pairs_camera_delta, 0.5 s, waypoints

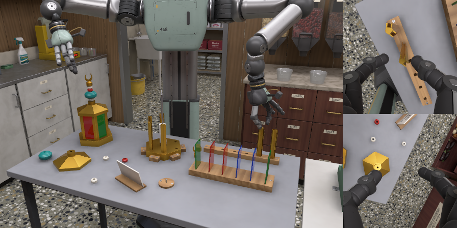R -376 -173 1154, 34 94 5, 12 0 -99, 53, tips 0 -36 145, 23 103 129, 0 35 147, -23 103 129. L 371 36 1222, 22 95 23, -77 31 -56, 32, tips 0 26 144, 23 -102 129, 0 -24 146, -23 -103 129. Base. Camera 1489, -2 -93 -36

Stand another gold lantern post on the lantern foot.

R: position x=-2 y=+2 z=+0 rotation rx=+0.0 ry=+0.1 rz=-0.1 grip=+1 thumb thumb_x=+0 thumb_y=+0 thumb_z=+0 index index_x=+0 index_y=+0 index_z=+0 middle middle_x=+0 middle_y=+0 middle_z=+0 ring ring_x=+0 ring_y=+0 ring_z=+0 | L: position x=+0 y=+6 z=+0 rotation rx=+0.2 ry=+0.8 rz=+0.3 grip=+1 thumb thumb_x=+0 thumb_y=+1 thumb_z=+1 index index_x=+0 index_y=+0 index_z=+0 middle middle_x=+0 middle_y=+0 middle_z=+0 ring ring_x=+0 ring_y=+0 ring_z=+0 | base forward=+0 left=+0 turn_left=+0.0
